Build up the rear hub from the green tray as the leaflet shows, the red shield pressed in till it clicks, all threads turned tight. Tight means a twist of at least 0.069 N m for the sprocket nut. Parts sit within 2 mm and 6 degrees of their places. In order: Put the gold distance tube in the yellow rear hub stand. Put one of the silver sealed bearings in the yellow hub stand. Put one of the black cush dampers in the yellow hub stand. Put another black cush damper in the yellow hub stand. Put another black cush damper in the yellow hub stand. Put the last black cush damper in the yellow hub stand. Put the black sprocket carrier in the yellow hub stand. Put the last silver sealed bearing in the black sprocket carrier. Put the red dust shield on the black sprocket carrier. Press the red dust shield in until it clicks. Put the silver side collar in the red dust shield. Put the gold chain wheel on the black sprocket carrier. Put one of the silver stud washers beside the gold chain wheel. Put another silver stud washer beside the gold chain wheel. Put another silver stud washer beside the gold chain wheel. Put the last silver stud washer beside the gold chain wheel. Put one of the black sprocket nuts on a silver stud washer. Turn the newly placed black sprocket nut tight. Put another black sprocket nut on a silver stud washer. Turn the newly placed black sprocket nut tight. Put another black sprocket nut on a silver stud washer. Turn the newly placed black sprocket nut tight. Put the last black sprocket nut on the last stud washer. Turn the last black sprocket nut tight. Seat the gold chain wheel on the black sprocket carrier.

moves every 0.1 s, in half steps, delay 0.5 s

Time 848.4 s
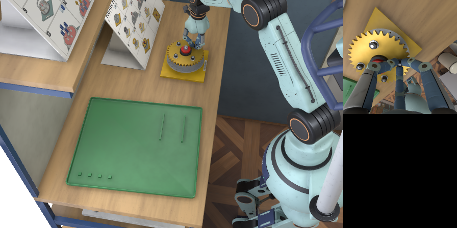C554 R527793550499600501599501489008t500488647i510506646m489506647e570692483

Rt500506497i494496497m508495496
Rt500504498i495497498m506497497
R500496500500496500500t500501499i498499499m502499499
R500492500500490500500t500499500i501500500m499500500
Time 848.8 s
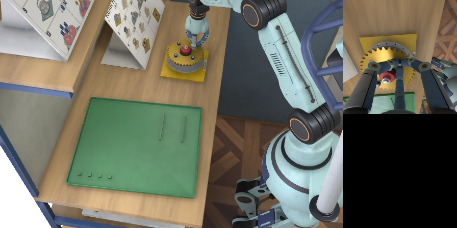C554 R527793550500600501571501430008t500488647i510506646m489506647e569692483

R500492500500472500500t500497500i502502500m497501500
R500494500500450500500t500497500i502502500m497501500
R500498500500424500500
R500500500500404500500i501500500m499501500
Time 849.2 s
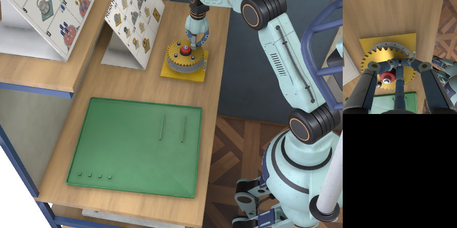C554 R527793550500600501571501429009t500488647i511507647m489506647e569692484

R501500499500398500500t500499500
R501500499500394500500i501500500
R501500501500394500500
R500500500500392500500
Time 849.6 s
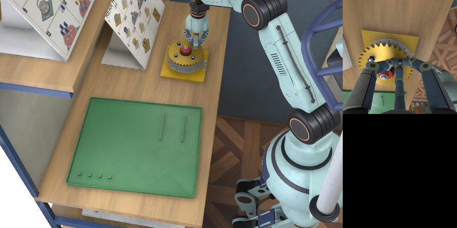C554 R527791550500600501588501453014t500485647i513508647m486507647e570692483

R500500500500394500500
R500500500500396500500
R500502500500396500500
R500502500500396500500
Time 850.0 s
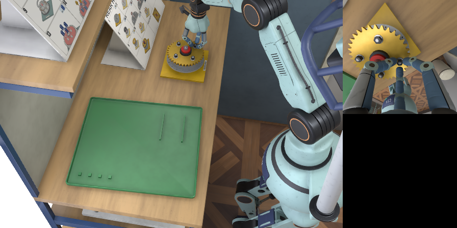C554 R527791550499600501596500529016t500484647i514508647m486508647e570692483

R500500500500392500500
R500500500501392499500
R500500500501394499500
R500500500500394500500
